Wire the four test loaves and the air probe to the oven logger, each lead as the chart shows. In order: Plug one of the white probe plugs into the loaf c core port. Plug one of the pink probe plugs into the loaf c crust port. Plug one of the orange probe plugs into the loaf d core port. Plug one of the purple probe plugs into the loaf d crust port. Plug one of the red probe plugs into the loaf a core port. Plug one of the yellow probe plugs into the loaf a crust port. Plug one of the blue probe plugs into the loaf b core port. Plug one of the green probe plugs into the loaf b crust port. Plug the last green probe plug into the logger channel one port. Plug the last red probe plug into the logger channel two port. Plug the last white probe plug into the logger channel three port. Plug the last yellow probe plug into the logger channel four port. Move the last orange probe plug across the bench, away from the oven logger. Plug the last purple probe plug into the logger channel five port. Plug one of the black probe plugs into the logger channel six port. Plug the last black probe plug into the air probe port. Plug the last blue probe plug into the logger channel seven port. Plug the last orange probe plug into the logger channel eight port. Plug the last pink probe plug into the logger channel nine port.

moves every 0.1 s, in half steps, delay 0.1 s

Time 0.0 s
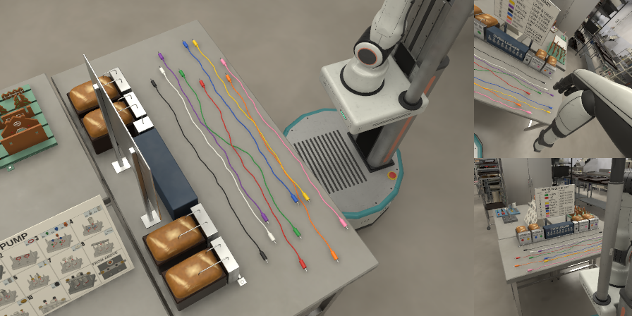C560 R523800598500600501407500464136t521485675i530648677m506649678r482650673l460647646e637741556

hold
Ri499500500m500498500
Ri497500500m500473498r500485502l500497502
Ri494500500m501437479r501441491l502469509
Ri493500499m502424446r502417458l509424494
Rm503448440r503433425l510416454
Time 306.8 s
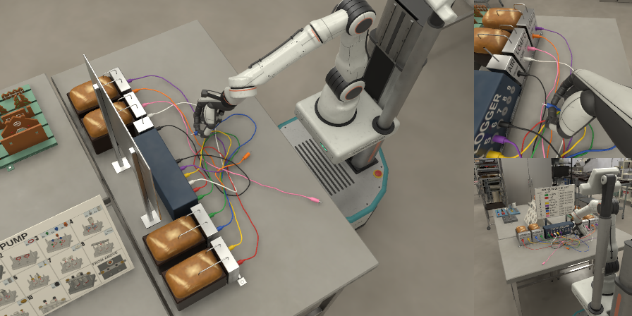C560 R477881489471578445458542581000t525553655i526579657m509564589r485561580l469559572e600779542

R475510450494486502500
R473512473496494502500
R480506488
hold
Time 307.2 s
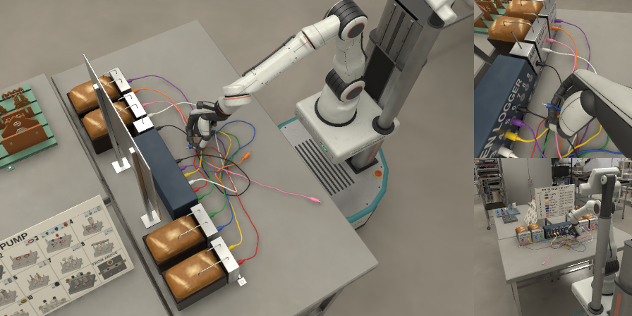C560 R472883483473577442454543578000t525553655i526579657m509564589r485561580l469559572e594780538

R500498504498500500500t502513493i502487493
Rt502509495i502491496r500501499
Rt501506496i501494497
hold
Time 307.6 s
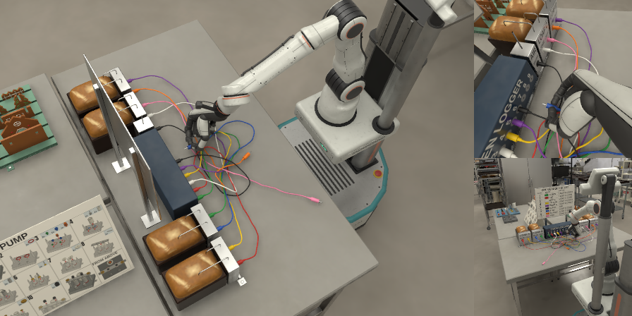C560 R473883483473577442454543578000t525552654i526579657m509564589r486561579l469559572e594780538

hold
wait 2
R500500502
hold
hold
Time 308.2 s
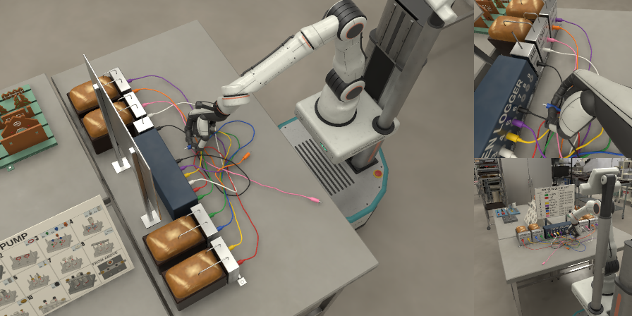C560 R472883483473577442454543578000t525552654i526579656m509564589r486562579l469559572e594780538

hold
R480498490506496492500
R460498481510492484500
R454500477510492482500t502509496i502492496
R460498481508494486500t502510496i502491496
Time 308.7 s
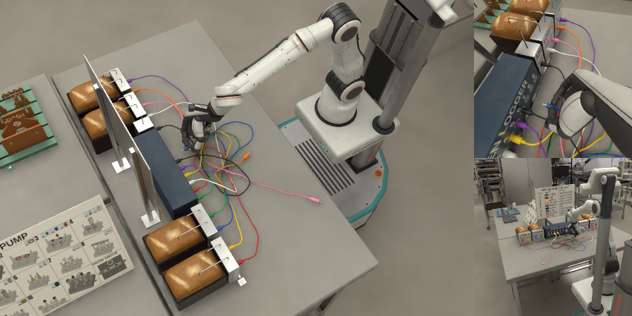C560 R466883480483582445455543578000t525552654i526579656m509564589r486562579l469559572e584784534

R470498485504496494500t502512495i502490495
R478498488t502513494i502488494
R484498492t502515493i502487493
R488496494t501511495i501490495
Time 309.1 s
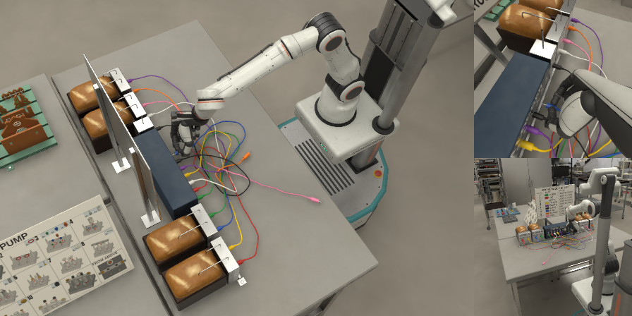C560 R461883478487584447455543578000t526552655i527579657m509564589r486562579l469559572e577787530

R492498496t501507497i501494497
R494496496i501494497
R494498496
R492500496
